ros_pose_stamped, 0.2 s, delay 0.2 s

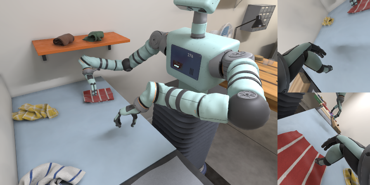R 452 -359 855, 4 17 -99, 20 97 17, 40, tips 13 13 104, 18 66 105, 3 66 105. L 465 50 923, 4 -3 -100, -82 57 -5, 40, tips 13 -13 104, 18 -66 106, 4 -66 106. Base. Camera 731 502 1414, -49 -69 -53, -82 57 3
right_pose: {position: {x: 0.4524, y: -0.3595, z: 0.8546}, orientation: {x: 0.102, y: 0.991, z: 0.084, w: 0.011}}
right_gripper: {position: 0.0400}
right_thumb: {thumb_x: 0.0127, thumb_y: 0.0131, thumb_z: 0.1041}
right_index: {index_x: 0.0176, index_y: 0.0658, index_z: 0.1052}
right_middle: {middle_x: 0.0031, middle_y: 0.0655, middle_z: 0.1051}
left_pose: {position: {x: 0.4652, y: 0.0499, z: 0.9225}, orientation: {x: -0.462, y: 0.887, z: -0.024, w: 0.010}}
left_gripper: {position: 0.0398}
left_thumb: {thumb_x: 0.0125, thumb_y: -0.0133, thumb_z: 0.1044}
left_index: {index_x: 0.0178, index_y: -0.0656, index_z: 0.1056}
left_middle: {middle_x: 0.0037, middle_y: -0.0657, middle_z: 0.1056}
base: {forward: 0.0000, left: 0.0000, turn_left: 0.000}

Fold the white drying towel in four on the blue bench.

right_pose: {position: {x: 0.4540, y: -0.2900, z: 0.8543}, orientation: {x: 0.166, y: 0.981, z: 0.100, w: 0.017}}
right_gripper: {position: 0.0398}
right_thumb: {thumb_x: 0.0128, thumb_y: 0.0129, thumb_z: 0.1041}
right_index: {index_x: 0.0175, index_y: 0.0658, index_z: 0.1051}
right_middle: {middle_x: 0.0031, middle_y: 0.0656, middle_z: 0.1051}
left_pose: {position: {x: 0.4653, y: 0.0499, z: 0.9226}, orientation: {x: -0.462, y: 0.887, z: -0.025, w: 0.010}}
left_gripper: {position: 0.0397}
left_thumb: {thumb_x: 0.0127, thumb_y: -0.0130, thumb_z: 0.1044}
left_index: {index_x: 0.0178, index_y: -0.0651, index_z: 0.1055}
left_middle: {middle_x: 0.0037, middle_y: -0.0652, middle_z: 0.1055}
base: {forward: 0.0000, left: 0.0001, turn_left: 0.000}
